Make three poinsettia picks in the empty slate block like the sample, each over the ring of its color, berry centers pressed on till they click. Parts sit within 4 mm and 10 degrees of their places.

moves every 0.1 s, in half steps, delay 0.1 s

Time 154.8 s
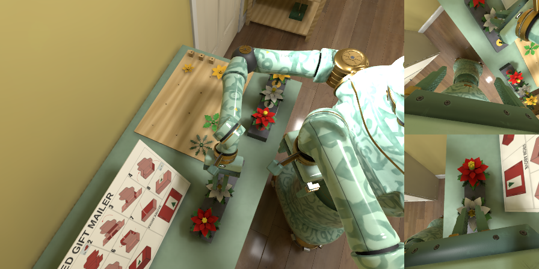C564 R506705303489587452403501524018e528663400 L551660301500600500476501597110e575618235

hold
hold
R503494504
R504482509
R507462521
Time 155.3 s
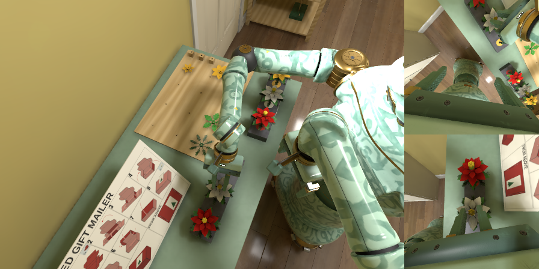C564 R506705304489587452403501524025e528662400 L551660301501600500476501597110e575618235

R509442535
R501448555502498500500
R486478579504498499500
R475510593508496498500
R470530598508496498500
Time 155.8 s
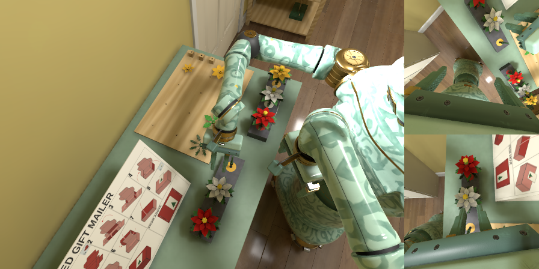C564 R505695319489588453403500523025e531657411 L551660301500600500476500597110e575618235

R471542596508496498500
R472552592508496498500
R473558585508498498500
R476566581508498498500
R481566576508498500500
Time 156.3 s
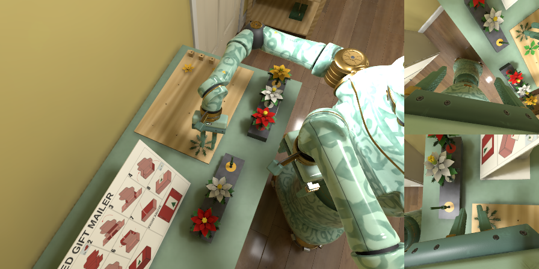C564 R497709343492591459402500520025e539661426 L551660301500600500476500597110e575618235

R482564569508498498500
R485550554506498499500
R489534537
R496518521
R500506508
